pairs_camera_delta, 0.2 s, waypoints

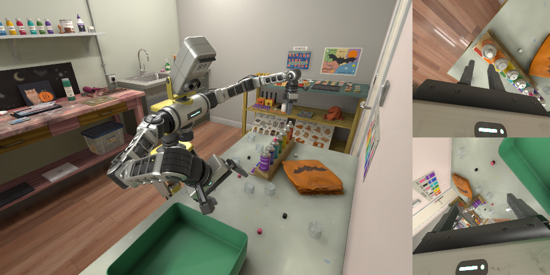R 61 140 588, 60 41 69, -69 70 19, 110. L 478 -150 1218, 4 89 46, -9 46 -88, 31. Base. Camera 632, -4 -89 -45

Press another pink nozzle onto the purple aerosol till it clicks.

R: position x=+40 y=+10 z=+25 rotation rx=-3.8 ry=-7.3 rz=+2.7 | L: position x=+0 y=+0 z=+0 | base forward=+0 left=+0 turn_left=+0.0
